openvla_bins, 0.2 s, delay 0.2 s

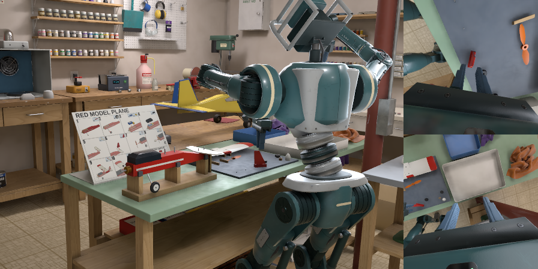R 567 -338 2054, -9 85 52, 75 -28 59, 56. L 260 50 1884, -2 98 20, -23 -20 95, 24. Base. Camera 517, 2 -98 -19

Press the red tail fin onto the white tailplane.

128 128 128 128 128 128 130 128 128 128 127 128 128 55 128 128 128
